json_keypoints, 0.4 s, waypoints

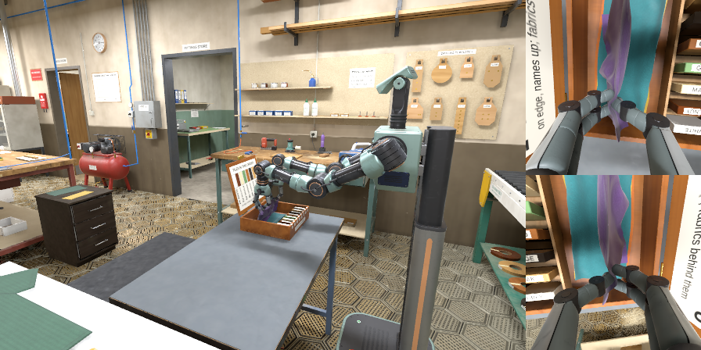R 669 -102 915, 10 5 -99, 100 0 10, 0, tips 0 -7 143, 12 6 145, -12 6 145. L 671 56 914, 11 -18 -98, -99 0 -11, 0, tips 0 5 144, 12 -6 146, -12 -6 146. Base. Camera 44 1378 1458, 41 -88 -24, -91 -43 0
{"right": {"points": [657.6, -108.6, 1033.8, 659.5, -102.2, 913.6, 679.4, -102.1, 915.6], "thumb": [0.0, -7.0, 142.9], "index": [11.5, 6.0, 145.1], "middle": [-11.5, 6.4, 144.9]}, "left": {"points": [658.3, 78.2, 1031.5, 661.2, 56.2, 913.1, 681.0, 56.2, 915.3], "thumb": [0.0, 5.1, 143.6], "index": [11.5, -6.5, 145.8], "middle": [-11.5, -6.1, 145.6]}, "base": [0.0, 0.0, 0.000]}

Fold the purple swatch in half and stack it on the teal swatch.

{"right": {"points": [668.4, -109.0, 1055.2, 674.3, -102.6, 935.1, 694.1, -102.5, 937.8], "thumb": [0.0, -0.8, 140.0], "index": [11.5, -0.7, 142.1], "middle": [-11.5, 0.6, 142.6]}, "left": {"points": [669.1, 75.3, 1053.7, 675.1, 56.0, 935.0, 694.9, 55.9, 937.7], "thumb": [0.0, -3.8, 139.5], "index": [11.5, 1.4, 142.0], "middle": [-11.5, 1.8, 142.2]}, "base": [0.0, 0.1, 0.000]}
